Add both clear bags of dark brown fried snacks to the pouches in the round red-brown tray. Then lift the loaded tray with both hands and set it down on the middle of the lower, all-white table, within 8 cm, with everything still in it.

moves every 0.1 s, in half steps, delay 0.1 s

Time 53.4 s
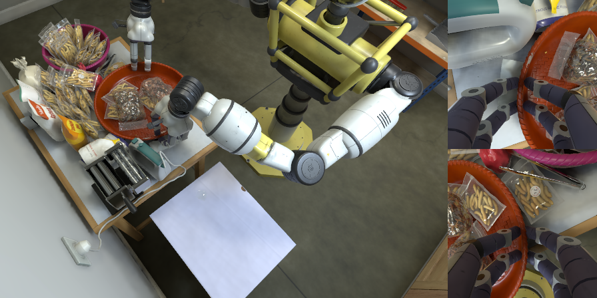C564 R424754483487594469482528594000t529487733i529511734m471510733r471487734e461702620 L460754393469595511447474580004t530515735i529485734m471489735r471514735e588718343

Rt500519491i500471485 Lt500477490i500530486m500526486r500470485
Lt500477489i500531485m500529485r500469484
Lm500529485
hold
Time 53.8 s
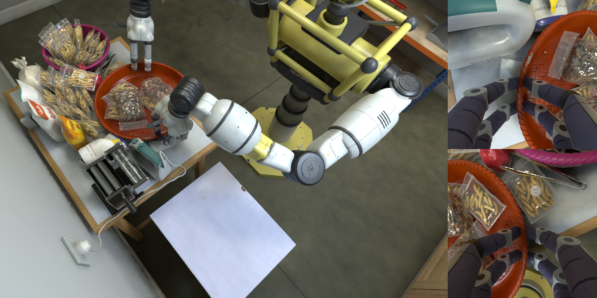C564 R424754482487594469481529594000t529487733i529511734m471509733r471487734e462702620 L460754393469594511447473581000t529512734i529487734m471489734r471512734e588719343

Lt500479490
hold
hold
hold
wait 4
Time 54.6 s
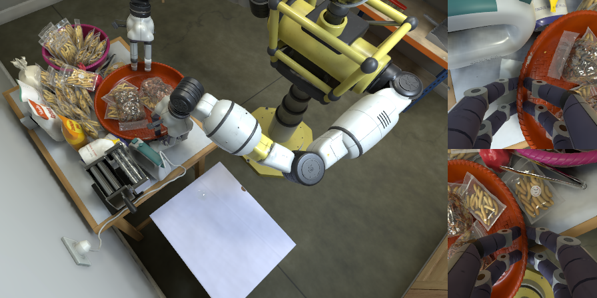C564 R424754482487594469481529594000t529487733i529511734m471509733r471487734e462702620 L460754393469594512447473581000t529512734i529488734m471489734r471512734e588719343

hold
hold
hold
hold
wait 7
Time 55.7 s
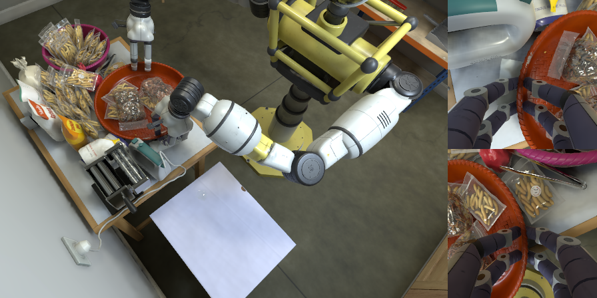C564 R424754482487594469481529594000t529487733i529511734m471510733r471487734e462702620 L460754393469594512447473581000t529512734i529488734m471489734r471512734e588719342

hold
hold
hold
hold
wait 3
